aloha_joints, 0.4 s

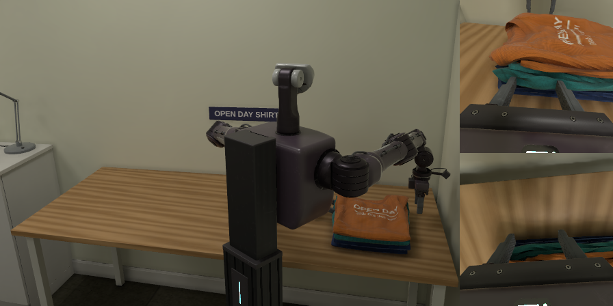R joints 92 -3 -127 26 -74 34 -2, 659 -128 86, 0 0 -100, -82 -57 0, 75. L joints 69 72 -119 112 16 11 -121, 466 147 56, 53 -76 -37, -82 -57 0, 69. Torso joints 675. Base. Camera -953 -973 938, 59 74 -33, 77 -63 -5
[1.196, 1.265, -2.081, 1.956, 0.285, 0.193, -2.107, 0.63, 1.610, -0.048, -2.211, 0.462, -1.285, 0.585, -0.028, 0.68, 0.675, 0.000, 0.000, 0.000]

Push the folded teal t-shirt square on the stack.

[1.190, 1.211, -2.064, 1.933, 0.285, 0.160, -2.088, 0.63, 1.609, -0.049, -2.214, 0.458, -1.284, 0.589, -0.029, 0.68, 0.675, 0.000, 0.000, 0.000]
